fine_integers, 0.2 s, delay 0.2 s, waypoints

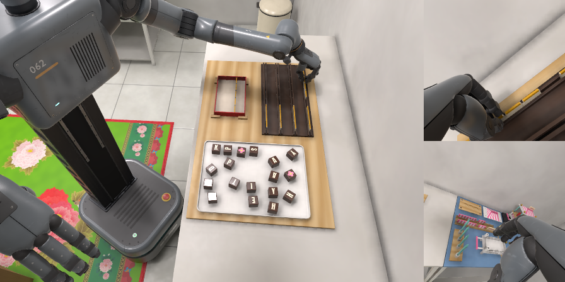R 461 -257 455, 1 -1 -100, 100 0 1, 96, tips 17 -13 122, 29 106 123, 6 107 125, -18 107 121. L 524 659 44, -1 1 -100, -87 -49 0, 0, tips 17 -39 123, 24 -53 125, 6 -54 124, -13 -40 61. Camera 731 -229 890, -34 44 -83, 82 57 -3
46135,-25744,45545,22120,22179,-8,9600,1685,-1271,12193,2906,10597,12349,560,10700,12461,-1797,10680,12108,52424,65877,4420,-27131,15779,214,0,1681,-3852,12286,2405,-5342,12477,560,-5367,12384,-1323,-4045,6145

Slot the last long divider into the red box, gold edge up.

46208,-25936,45530,22189,22148,20,9600,1682,-1267,12195,2905,10594,12350,560,10698,12462,-1797,10677,12109,50530,63346,8420,-27140,15779,217,0,1801,-4876,11948,2306,-4567,12203,560,-4934,12172,-1323,-4046,5892
